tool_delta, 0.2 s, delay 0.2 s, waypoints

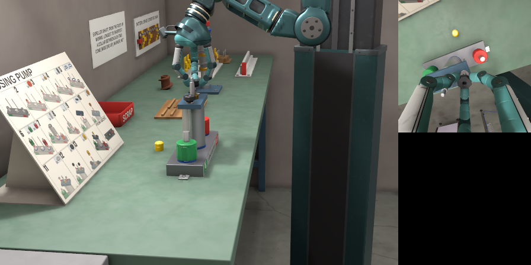R -20 280 1383, 1 100 1, 86 -1 50, 23, tips 0 -19 152, 17 10 152, -18 10 152. Base. Camera 477, -1 29 96, 100 3 0

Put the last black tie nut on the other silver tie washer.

R500500513500500500485t500509495i486493493m513493493 B499500500
